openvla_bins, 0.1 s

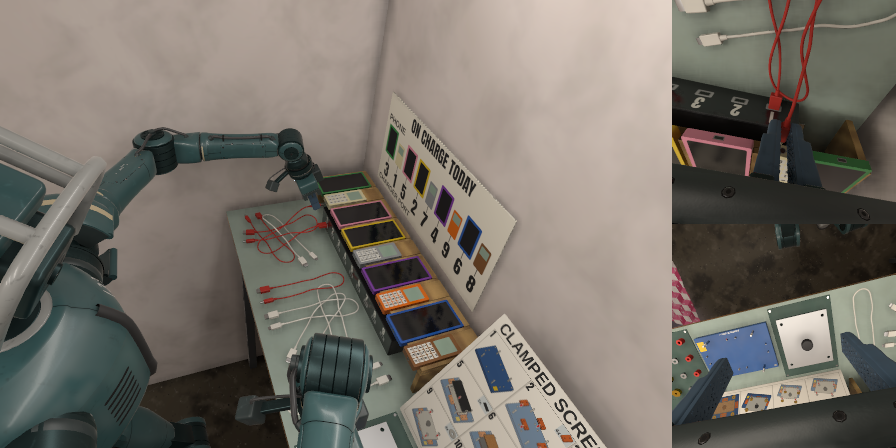R -19 294 567, -9 74 67, -33 -66 68, 110. L -58 -57 1199, 24 63 74, -33 -66 67, 8. Base. Camera 866, 9 -74 -67

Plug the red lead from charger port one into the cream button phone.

128 128 128 128 128 128 255 128 128 128 128 128 128 0 128 128 128
